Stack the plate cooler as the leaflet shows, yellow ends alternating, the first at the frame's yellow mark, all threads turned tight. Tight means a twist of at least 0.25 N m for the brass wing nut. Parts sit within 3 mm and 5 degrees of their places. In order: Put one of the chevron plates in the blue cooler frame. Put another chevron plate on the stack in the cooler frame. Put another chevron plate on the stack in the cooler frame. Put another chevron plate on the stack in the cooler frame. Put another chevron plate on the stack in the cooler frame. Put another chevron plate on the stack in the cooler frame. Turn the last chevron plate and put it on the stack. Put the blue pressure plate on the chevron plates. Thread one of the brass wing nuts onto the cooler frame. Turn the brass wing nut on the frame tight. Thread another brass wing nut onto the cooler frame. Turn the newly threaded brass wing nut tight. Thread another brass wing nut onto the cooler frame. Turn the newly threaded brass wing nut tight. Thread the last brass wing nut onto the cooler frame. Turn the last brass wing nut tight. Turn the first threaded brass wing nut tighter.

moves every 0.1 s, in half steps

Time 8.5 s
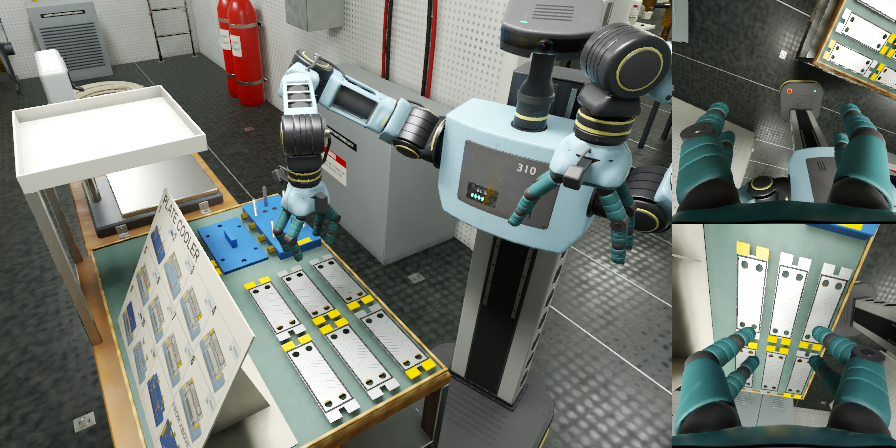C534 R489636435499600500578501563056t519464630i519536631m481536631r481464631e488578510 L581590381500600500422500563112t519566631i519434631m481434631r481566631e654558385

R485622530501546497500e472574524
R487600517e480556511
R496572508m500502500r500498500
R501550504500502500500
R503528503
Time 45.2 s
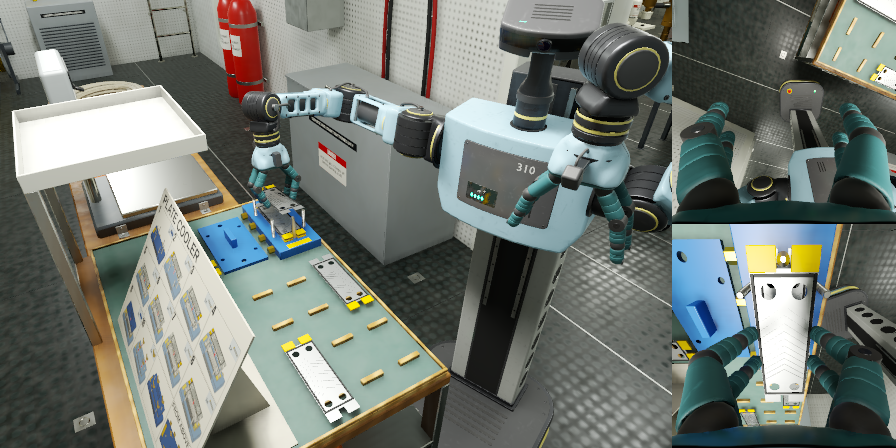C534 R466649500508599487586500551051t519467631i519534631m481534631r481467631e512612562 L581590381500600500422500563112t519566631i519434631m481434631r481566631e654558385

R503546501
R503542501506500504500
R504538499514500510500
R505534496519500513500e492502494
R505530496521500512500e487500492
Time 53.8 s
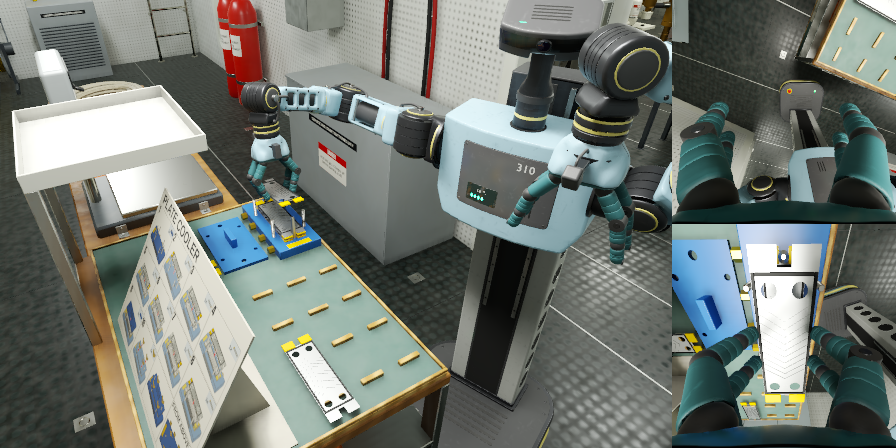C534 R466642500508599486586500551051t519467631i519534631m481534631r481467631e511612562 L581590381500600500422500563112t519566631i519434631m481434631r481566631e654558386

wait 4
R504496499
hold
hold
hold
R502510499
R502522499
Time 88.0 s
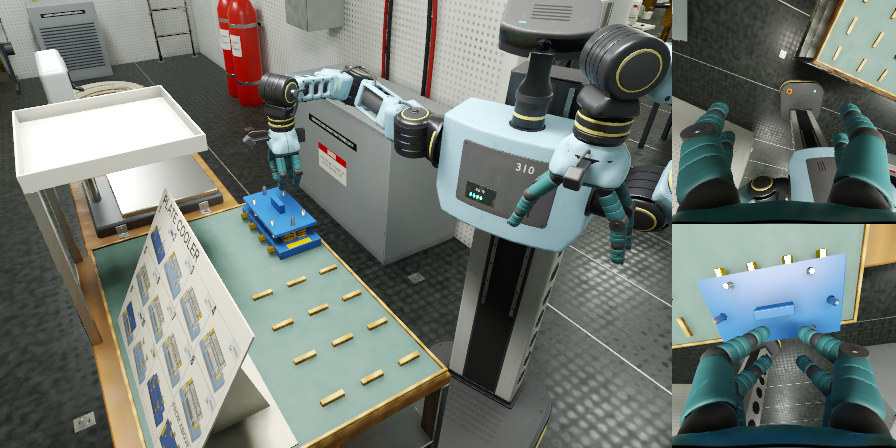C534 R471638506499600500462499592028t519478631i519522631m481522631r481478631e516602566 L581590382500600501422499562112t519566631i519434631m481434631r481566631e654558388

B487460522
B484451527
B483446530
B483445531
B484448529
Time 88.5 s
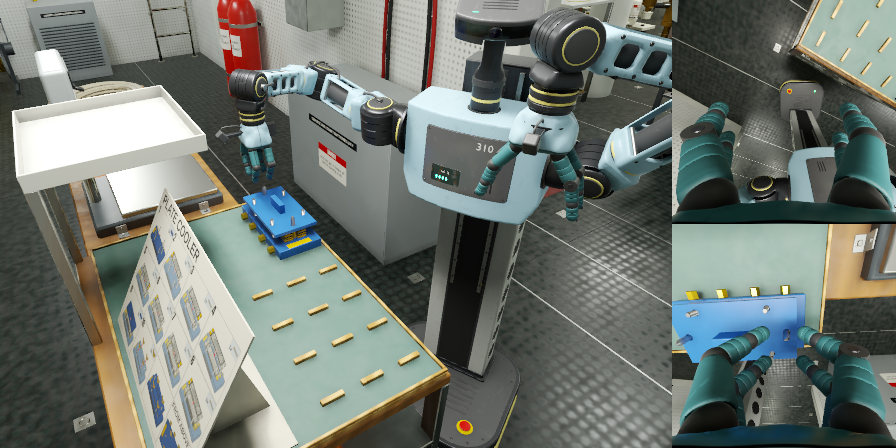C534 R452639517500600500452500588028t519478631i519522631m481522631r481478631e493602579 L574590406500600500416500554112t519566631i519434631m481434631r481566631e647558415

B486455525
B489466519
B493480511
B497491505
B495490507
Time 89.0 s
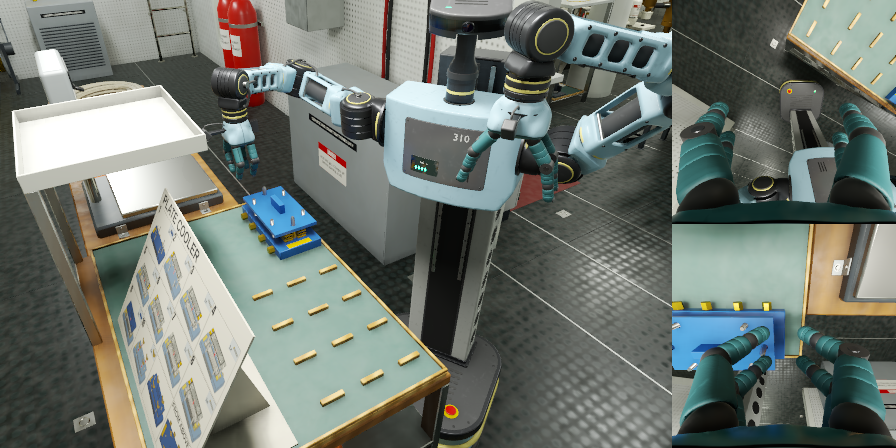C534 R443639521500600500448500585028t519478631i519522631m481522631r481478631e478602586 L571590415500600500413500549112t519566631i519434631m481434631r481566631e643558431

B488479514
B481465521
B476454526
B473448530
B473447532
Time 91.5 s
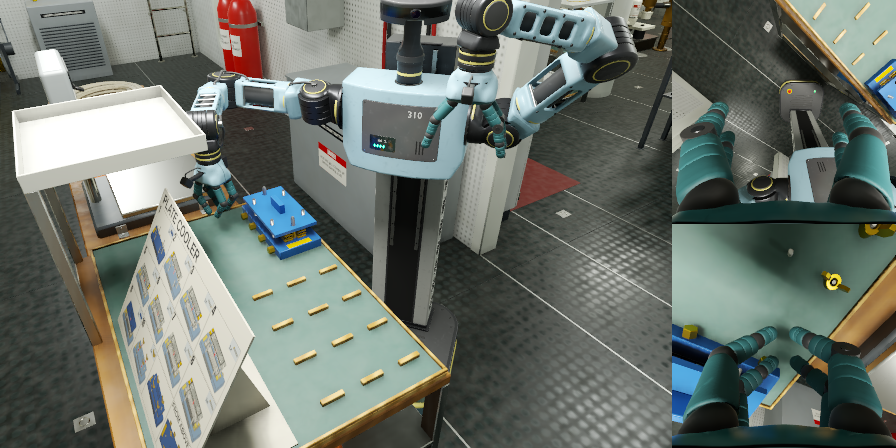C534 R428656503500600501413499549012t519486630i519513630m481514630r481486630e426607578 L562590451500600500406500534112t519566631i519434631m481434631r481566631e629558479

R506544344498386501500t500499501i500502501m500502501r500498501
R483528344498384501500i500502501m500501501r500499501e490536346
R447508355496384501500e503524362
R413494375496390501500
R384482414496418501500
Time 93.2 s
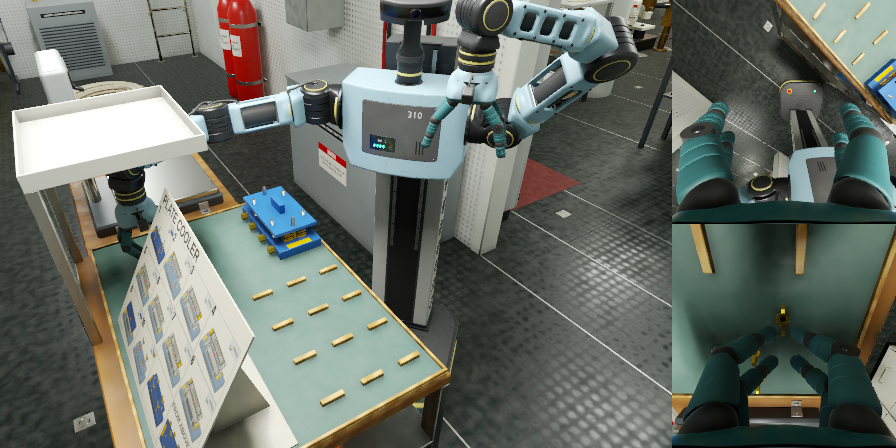C534 R396659464500600500415500448014t519485631i519515631m481515631r481485631e426613534 L562590451500600500406500534112t519566631i519434631m481434631r481566631e629558479

R520508472500496500500
R525516467
R519524475500496500500
R511528490
R504524499
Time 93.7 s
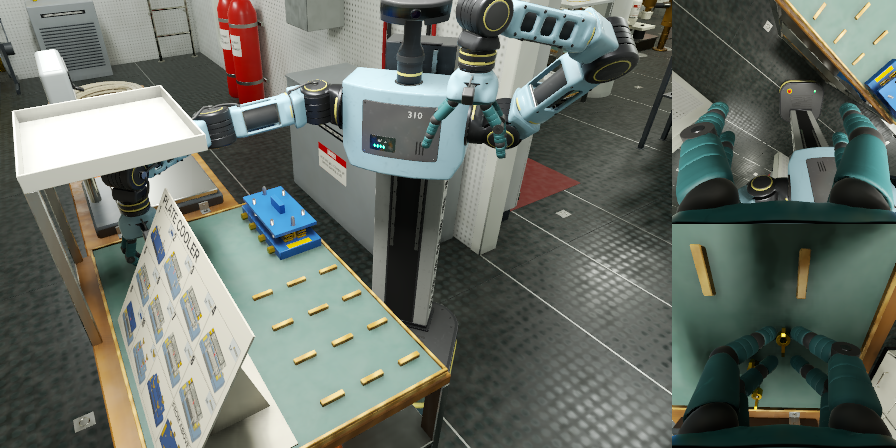C534 R399663459500600500416500445014t519485631i519515631m481515631r481485631e428614530 L562590451500600500406500534112t519566631i519434631m481434631r481566631e629558479

R503514501
hold
hold
hold
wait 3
Rt500506500i500495500m500496500r500505500
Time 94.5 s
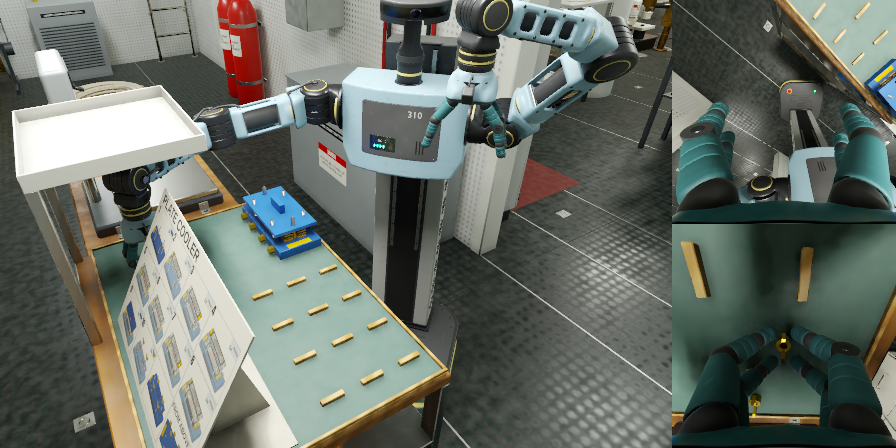C534 R399665459500600500416500445014t519485631i519515631m481515631r481485631e428615530 L562590451500600500406500534112t519566631i519434631m481434631r481566631e629558479

hold
Rt500506500i500495500m500496500r500505500
Rt500506500i500495500m500496500r500505500
Rt500506499i500495500m500496500r500505500
Rt500501499i500499500m500496500r500505500
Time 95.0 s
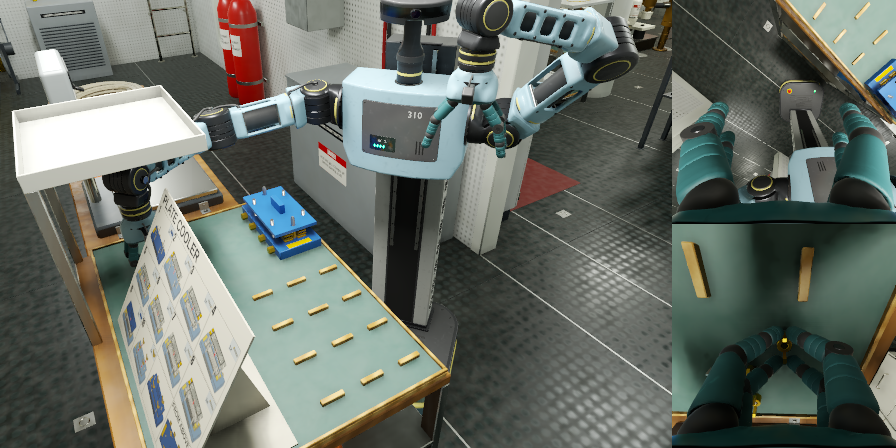C534 R399665459500600500416500445001t519492632i519510632m481510631r481492631e428615530 L562590451500600500406500534112t519566631i519434631m481434631r481566631e629558479

Rt500503498i500496498m500498499r500503499
Rt500507497i500490495m500492496r500508496
Rt500511495i500484492m500486493r500514492
Rt500512495i500483492m500484492r500515492
R503496503
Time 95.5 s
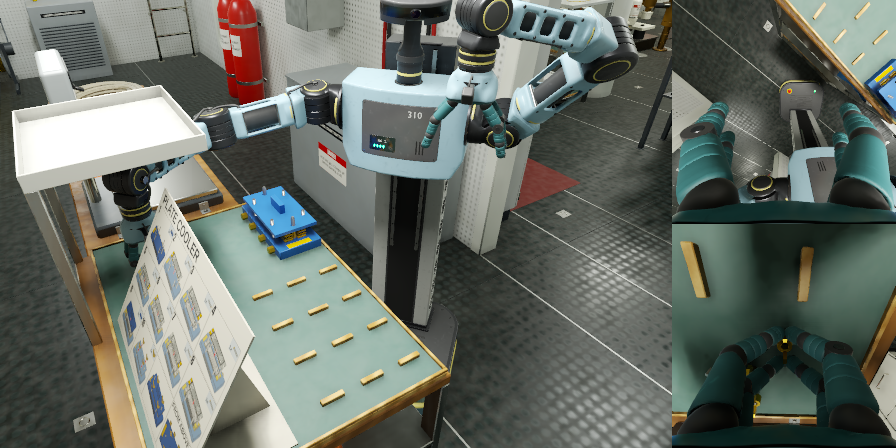C534 R399665459500600500416500445000t519494631i519509631m481509631r481494631e428615530 L562590451500600500406500534112t519566631i519434631m481434631r481566631e629558479

R515482508i500483492
R535468512
R576470521500490500500
R614480532500476500500
R642492542500450500500
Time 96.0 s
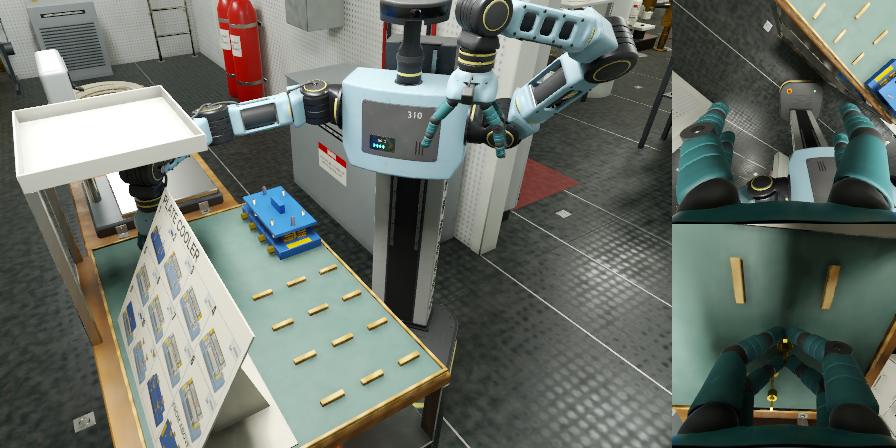C534 R409661462499600500419499441000t519494631i519509631m481509630r481494631e426614537 L562590451500600500406500534112t519566631i519434631m481434631r481566631e629558479

R654498547502428499500
R657494550501412497500
R655482548503406497500
R640454549503406497500
R625428548503410497500
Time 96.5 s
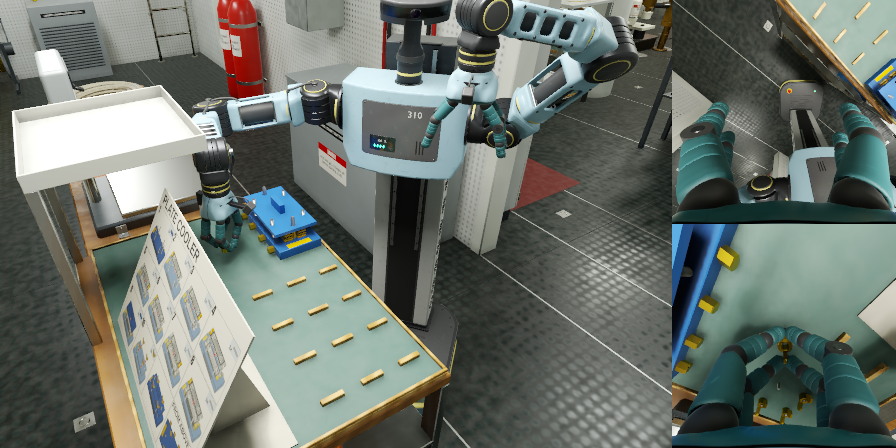C534 R442658471499600499467499406000t519494631i519509631m481509630r481494631e424615545 L562590451500600500406500534112t519566631i519434631m481434631r481566631e629558479

R606410547501432497500
R591412548501458497500e501472489
R578436544502480499500
R565468538
R551490528
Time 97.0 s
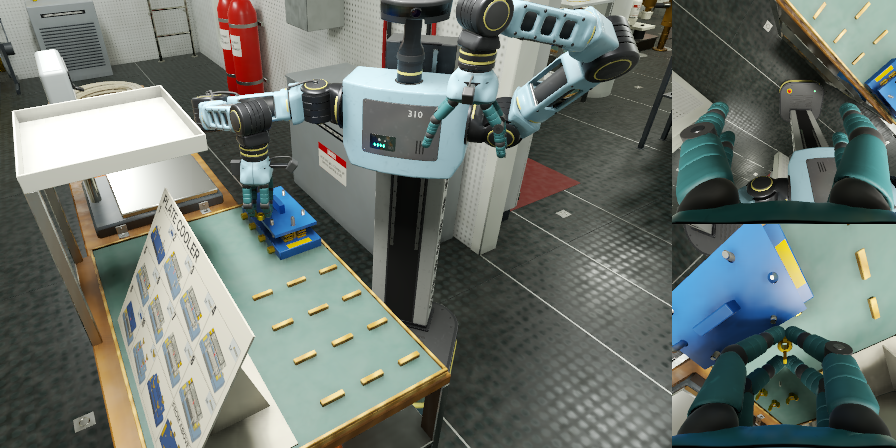C534 R461643481499600499499499400000t519494631i519509631m481509630r481494631e424610544 L562590451500600500406500534112t519566631i519434631m481434631r481566631e629557479

R536498520
R521498512501500497500
hold
hold
hold
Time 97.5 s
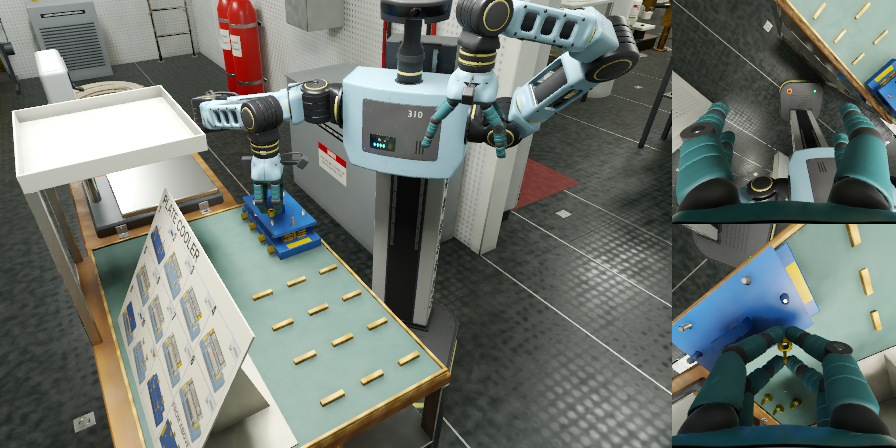C534 R465643483499600500499500400000t519494631i519509631m481509630r481494631e424610543 L562590451500600500406500534112t519566631i519434631m481434631r481566631e629557479

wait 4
R501500502
hold
hold
R501506504500474500500
R499512504500450500500
R499514504500438500500
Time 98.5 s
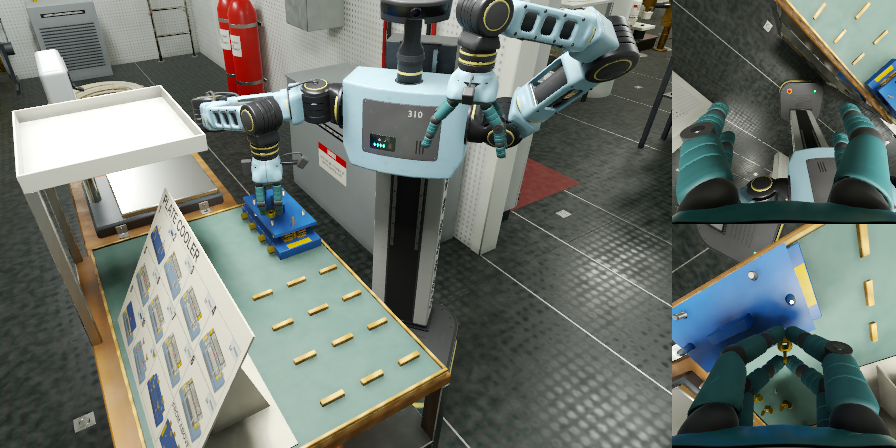C534 R465645483500600500516500401000t519494631i519509631m481509630r481494631e424611544 L562590451500600500406500534112t519566631i519434631m481434631r481566631e629557479

R499514504500444500500
R501514502500462500500
R501514502
R503514501
R503512501
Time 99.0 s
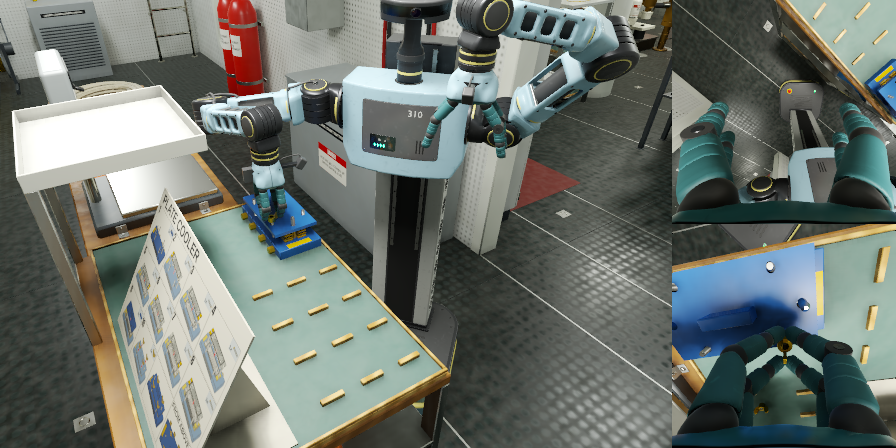C534 R465648483500600500537500407000t519494631i519509631m481509630r481494631e424612545 L562590451500600500406500534112t519566631i519434631m481434631r481566631e629557479

R501510502
R501506502
hold
hold
hold
R503500501501548502500
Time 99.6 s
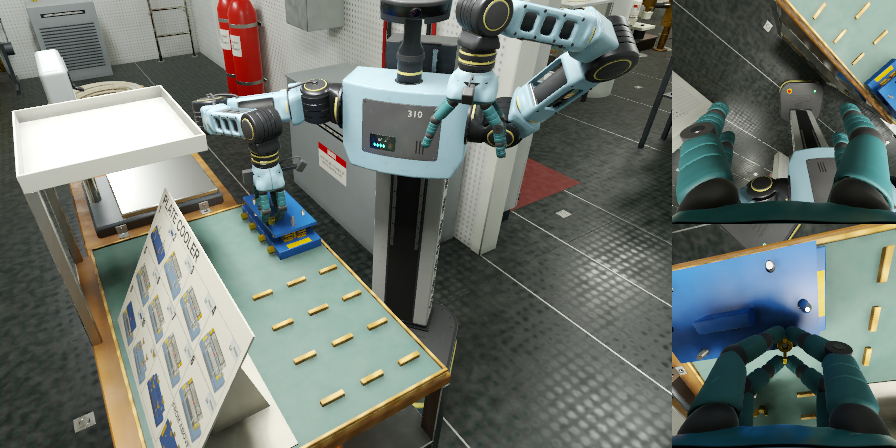C534 R465649483500600500537500407000t519494631i519509631m481508630r481494631e424612545 L562590451500600500406500534112t519566631i519434631m481434631r481566631e629557479

R503502501501596502500
R503502501500632500500
R503502501498644501500e501494497
R502502499498646501500
R502502499498646501500
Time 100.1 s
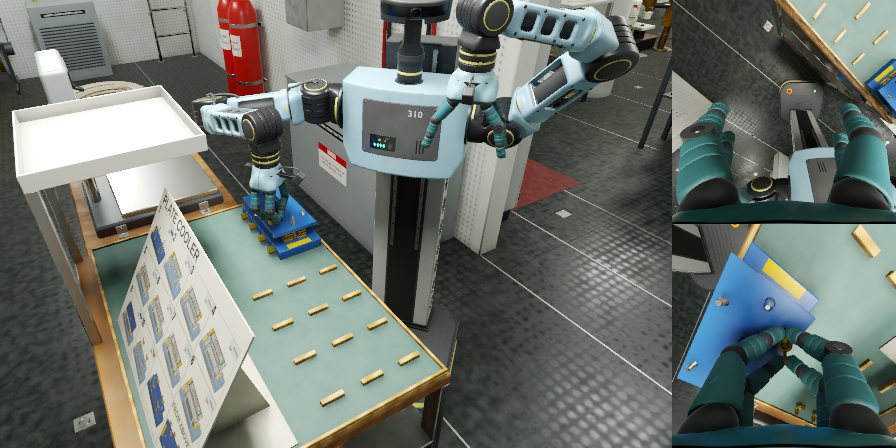C534 R465649483500600500452500412000t519494631i519508631m481509630r481494631e424612545 L562590451500600500406500534112t519566631i519434631m481434631r481566631e629557479

R502502499500646500500
R502502499500648500500
R500502500500648500500
R500502500500640500500t500510495e498494501
R500502500500598500500
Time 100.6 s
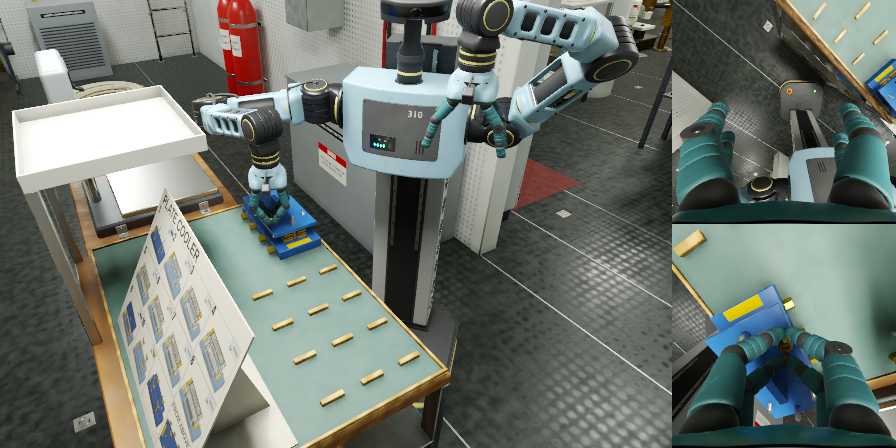C534 R465649483500600500400500501000t519494631i519508631m481509630r481494631e424612545 L562590451500600500406500534112t519566631i519434631m481434631r481566631e629558479

R501502502500552500500
hold
hold
hold
hold
R503500501500496500500t500505498i500491496m500492496r500507496
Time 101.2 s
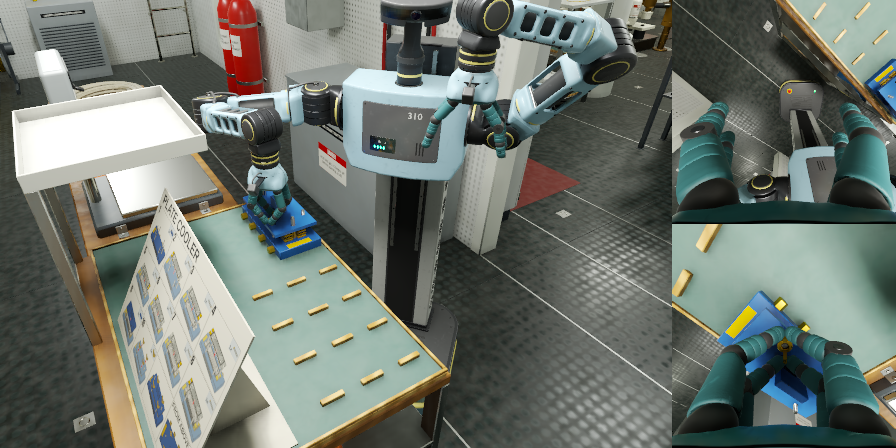C534 R465649483500600500403500524000t519494631i519508631m481509630r481494631e424611545 L562590451500600500406500534112t519566631i519434631m481434631r481566631e629558479

R503498501500494500500t500501500i500501500m500501500r500501500
Rt500498500i500502500m500502500r500498500
R503494501500496500500t500497500i500503500m500503500r500497500
R501480502500494500500
R501466502500494500500t500498500
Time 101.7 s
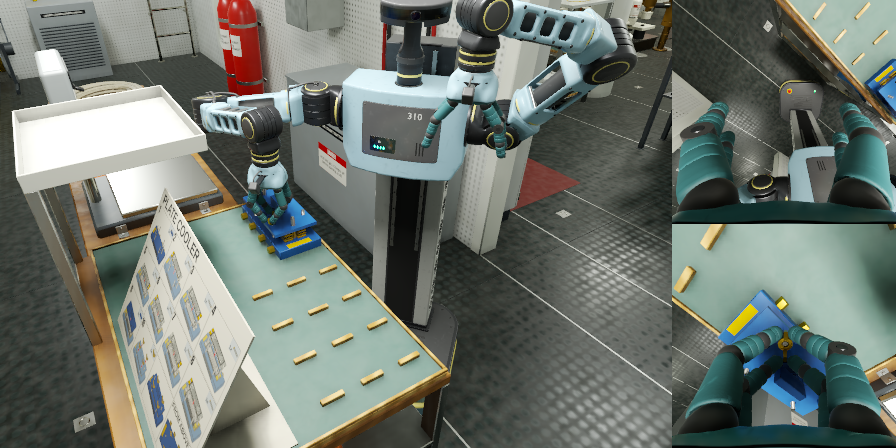C534 R465647483500600500402500520005t519491631i519512631m481512631r481490631e424611545 L562590451500600500406500534112t519566631i519434631m481434631r481566631e629558479

R501468502500494500500t500498500i500499500m500499500r500499500
Rr500499500
Rm500499500r500499500
Rr500499500
Rt500499500
hold
R499498504510506499500t500502499i500496498m500498499r500502499
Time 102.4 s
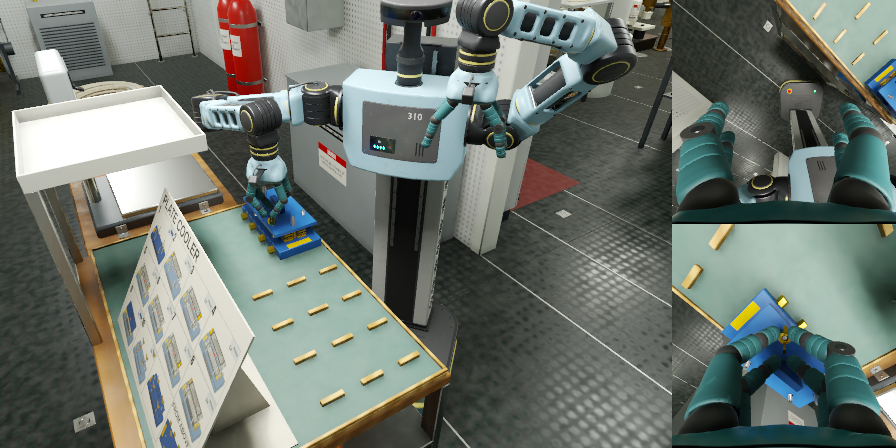C534 R465644483500600500402500518006t519489631i519511631m481511631r481489631e424610544 L562590451500600500406500534112t519566631i519434631m481434631r481566631e629558479

R493494511526514496500t500506498i500491496m500493497r500508497
R487492517539522491500t500502500i500497499m500498500r500502500e505490471
R482492521547526489500t500504499i500493498m500494498r500507498e506478475 Le501494497
R480496523550528486500t500498501i500503502m500504502r500497502e506472481
R480500523549528484500m500502502e506474481
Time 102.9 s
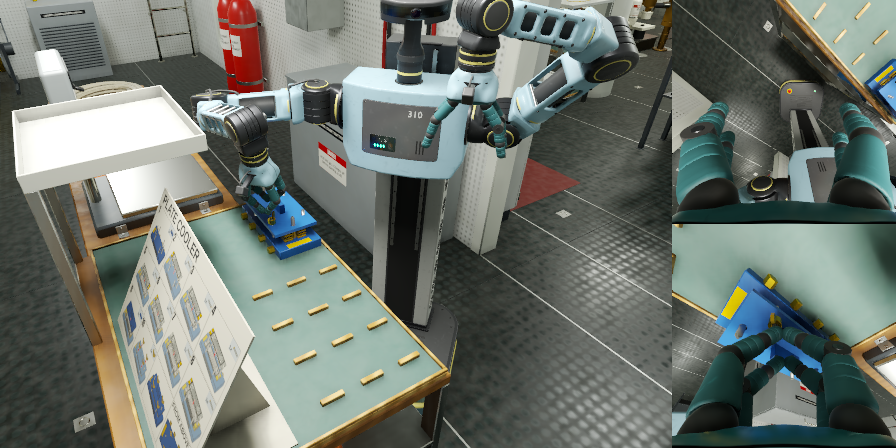C534 R463643486507597522405500530000t519492630i519506629m481507629r481493630e425607539 L562590451500600500406500534112t519566631i519434631m481434631r481566631e629558479

R485508520539524485500r500497501e505480488
R493522517524514490500e501490497
R503528516e499496504
R509520520502502499500e496502514
R521508520
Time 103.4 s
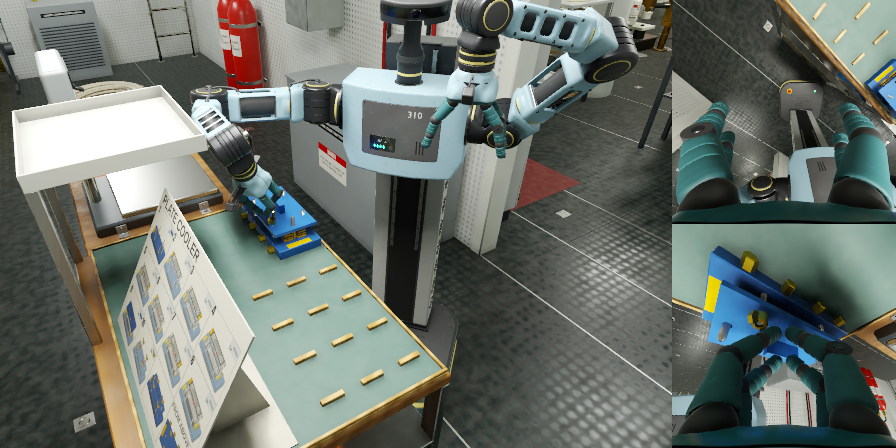C534 R461647490519589542409500542002t519490631i519509631m481510632r481490631e425605539 L562590451500600500406500534112t519566631i519434631m481434631r481566631e629558479

R539500517
R554500504
R563500488
R560500470t499495502
R546502455t499495502
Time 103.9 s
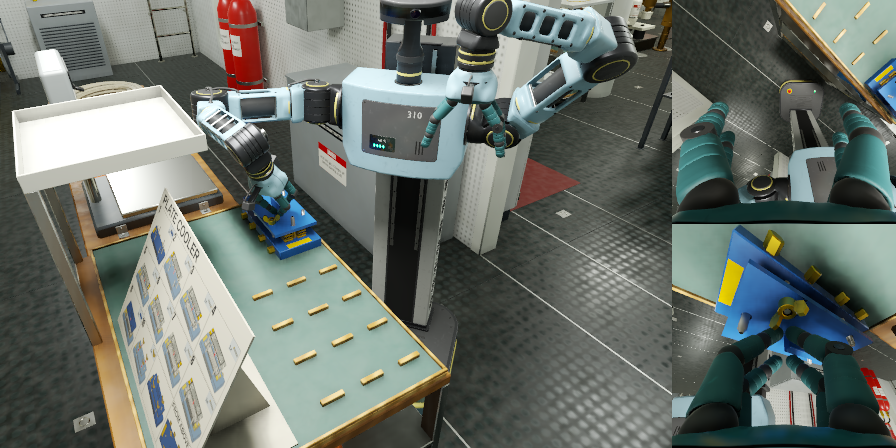C534 R471647490518589541409499542002t519491631i519509631m481510632r481490631e426605535 L562590451500600500406500534112t519566631i519434631m481434631r481566631e629558479

R524500450t500499501
R500500454t500501500
R477500461e512490477
R458502474i500495498e503482497
R444502489e495484512
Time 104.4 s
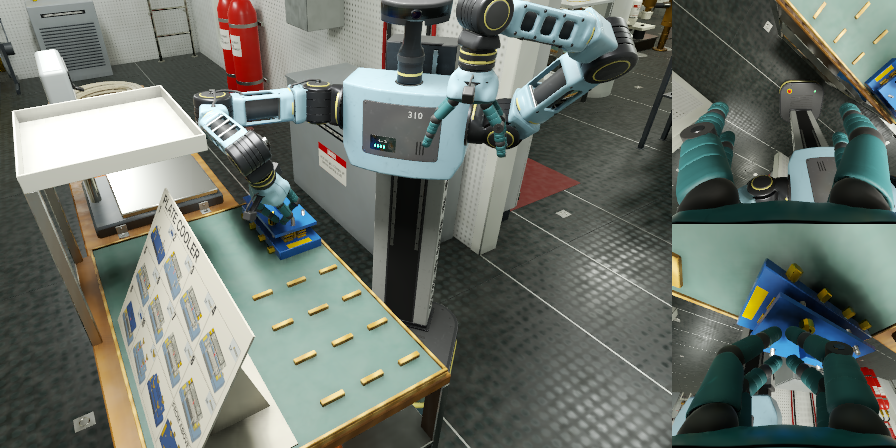C534 R471647481519589542409499542001t518490631i519508630m481510632r481490631e429603528 L562590451500600500406500534112t519566631i519434631m481434631r481566631e629558479

R436502510
R441500532
R453498549i500505502
R474498555i500505502
R498498551
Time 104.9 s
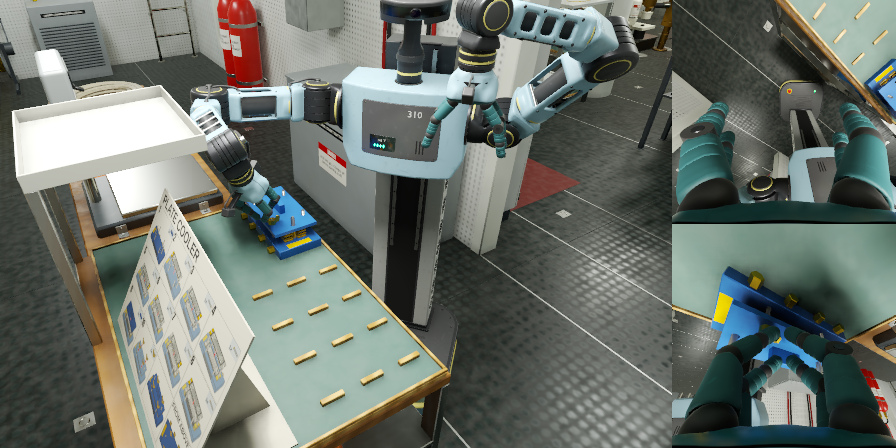C534 R459647486519589541409500542004t519488632i519509631m481510632r481490631e426603537 L562590451500600500406500534112t519566631i519434631m481434631r481566631e630558479

R521500544
R542500533
R557500515
R566500495
R564500477
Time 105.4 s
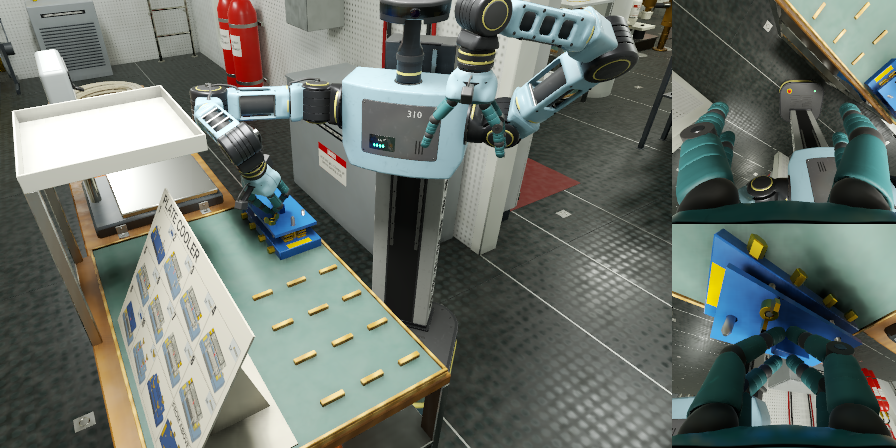C534 R465647492519589541409499542000t519494630i519510631m481510632r481490631e425603539 L562590451500600500406500534112t519566631i519434631m481434631r481566631e629558479

R554500459t500495502e521488443
R534500451t500497501e522490444
R511500450t500499500
R486500458i500497499
R464502468i500494498
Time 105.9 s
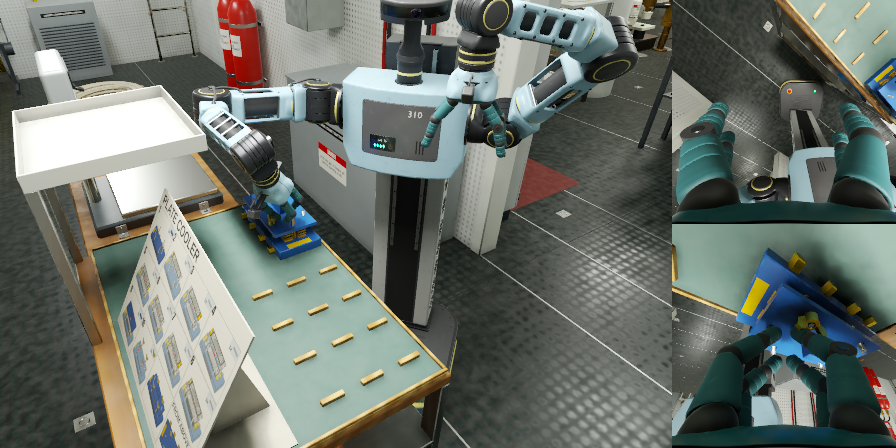C534 R473647483519589542409499542008t518490631i519514632m481510632r481490631e429602529 L562590451500600500406500534112t519566631i519434631m481434631r481566631e629558479

R448502481i500493498
R437502500
R438502522
R447500543i500504502
R465498554t500501500i500505502
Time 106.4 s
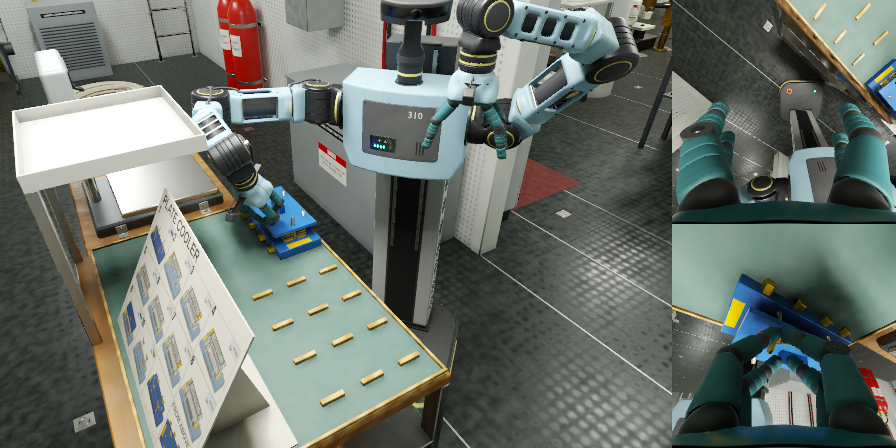C534 R461648483519589541409500542000t518490631i519505630m481510632r481490631e427603534 L562590450500600500406500534112t519566631i519434631m481434631r481566631e629558479

R486498555i500505502
R512500549
R533500538i500501500
R551500521
R563498505
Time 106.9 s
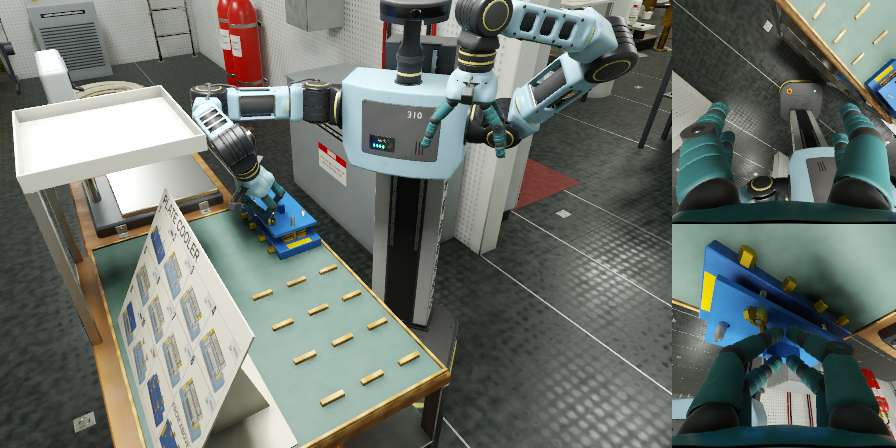C534 R462648492519589541409500542001t519493630i519510631m481510632r481490631e425603541 L562590451500600500406500534112t519566631i519434631m481434631r481566631e629558479

R567500485
R561502468t500495501e519492443
R544502454t500496501e523492440
R521500449e521492449
R496498455t500500501e517498461
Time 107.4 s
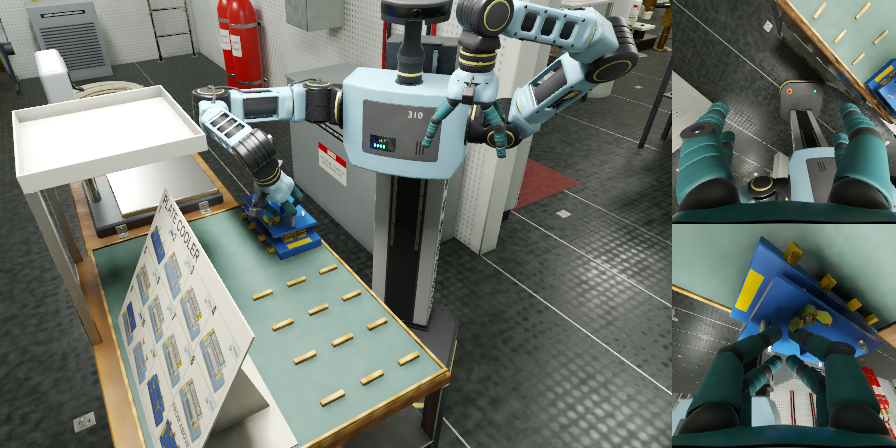C534 R473648486518589542409499542005t519491630i519513632m481510632r481490631e428602531 L562590451500600500406500534112t519566631i519434631m481434631r481566631e629558479

R475500462t500499501i500496499e510500478
R456500474e501500497
R442502490i500496499e494498515
R435502513e486502534
R440500536i500503501
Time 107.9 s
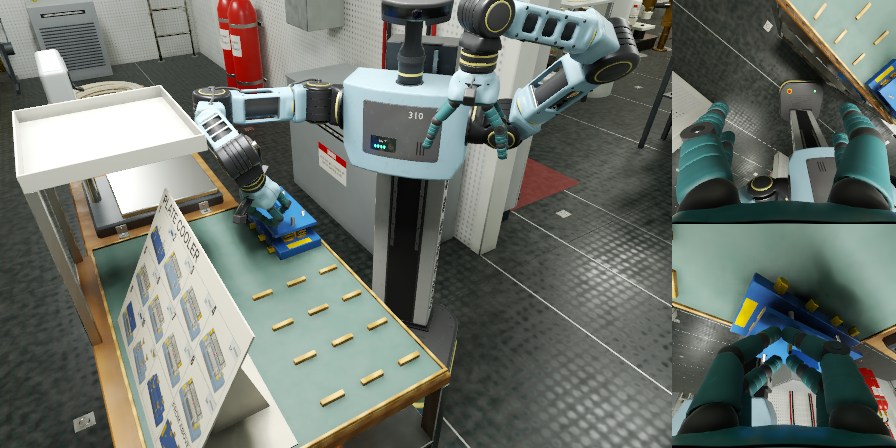C534 R465648481519589541409500542000t519490632i519505629m481510632r481490631e428602530 L562590450500600500406500534112t519566631i519434631m481434631r481566631e629558479

R455500550i500505502
R478498556i500505502
R502498550
R526500540
R540500525t499502499
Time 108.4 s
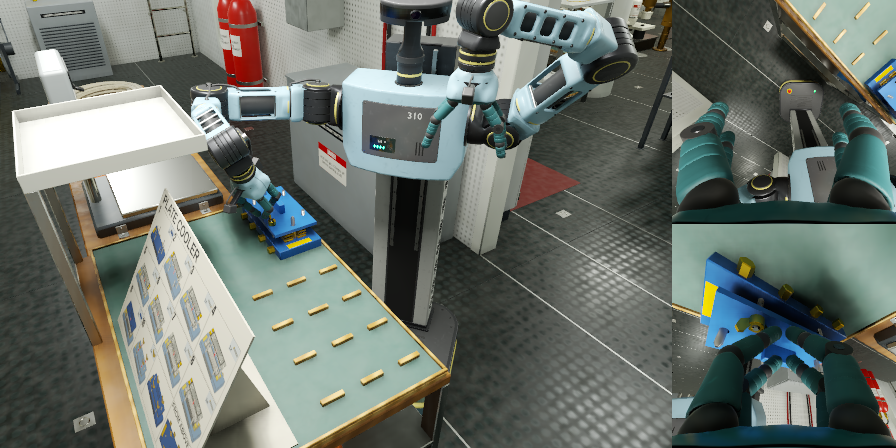C534 R460648490519589541409500542002t519491631i519509631m481510632r481490631e425603540 L562590451500600500406500534112t519566631i519434631m481434631r481566631e629558479

R544500511
R536500501t499498500
R525500498
Rt500494502
Rt500493503
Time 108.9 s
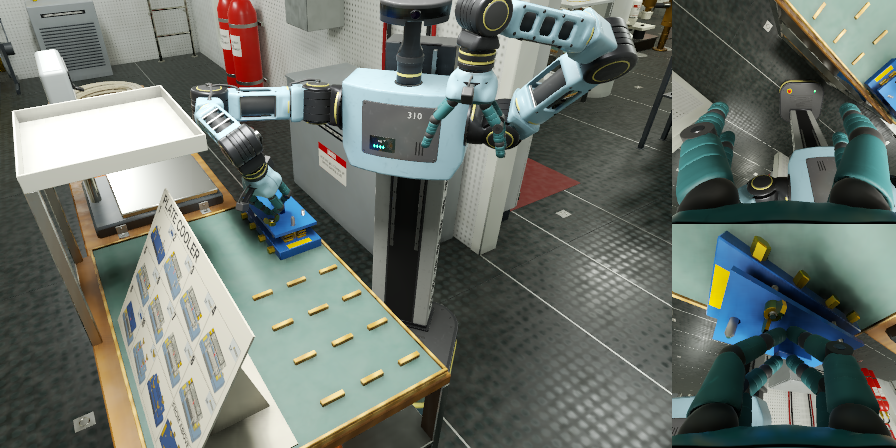C534 R466648491519589541409499542000t518495629i519510631m481510632r481491631e425603539 L562590451500600500406500534112t519566631i519434631m481434631r481566631e629558479

Rt500492503
Rt500492503
Rt500491503
Rt500491504
Rt500491504
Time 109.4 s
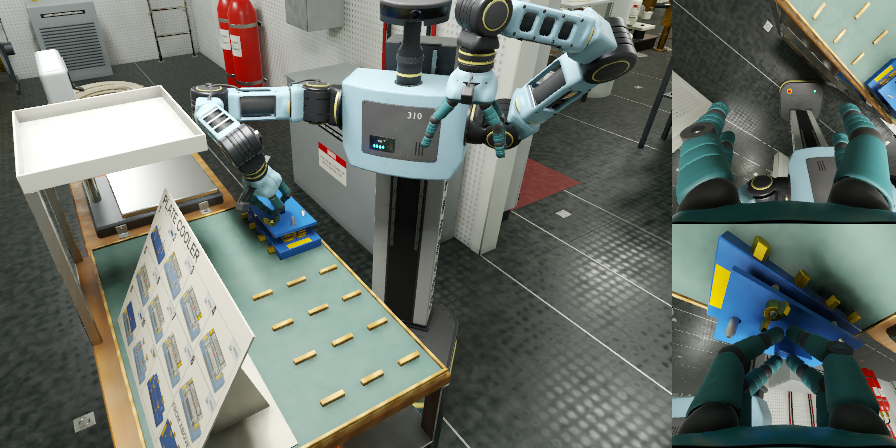C534 R466648491519589541410500543001t518492630i519510631m481510632r481491631e425603539 L562590451500600500406500534112t519566631i519434631m481434631r481566631e629558479

Rt500491503
hold
hold
hold
R498494501t501491501i500505500m500506500r500494501
